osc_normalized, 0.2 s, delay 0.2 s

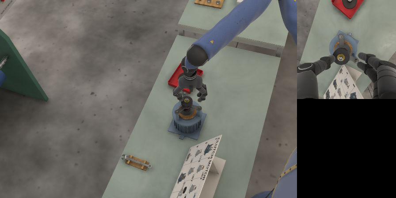R 697 -102 256, 0 0 -100, -82 -58 0, 67, tips 0 -45 177, 15 44 178, -15 44 178. Base. Camera 239 701 1700, 37 -40 -84, -83 -54 -11

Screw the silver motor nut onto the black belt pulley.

[-0.058, 0.036, -0.004, 0.000, 0.000, 0.000, 0.11, 0.000, 0.000, 0.000, 0.000, 0.000, 0.000, 0.000, 0.000, 0.000, 0.000, 0.000, 0.000]
